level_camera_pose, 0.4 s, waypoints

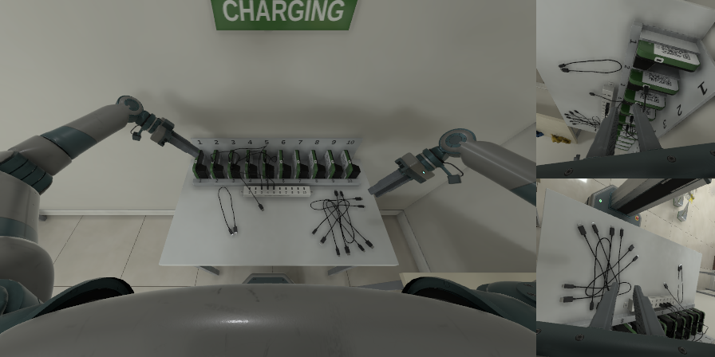R 397 583 331, -55 82 -15, -83 -56 0, 28. L -313 579 526, 62 78 -3, -29 27 92, 27. Base. Head 0 56. Camera 804, 0 83 56, 100 0 0
R599646333445582485417444500028 L422645382562578497471527592027 B500500500 E500500

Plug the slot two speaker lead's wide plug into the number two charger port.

L444648368551586489433547558027
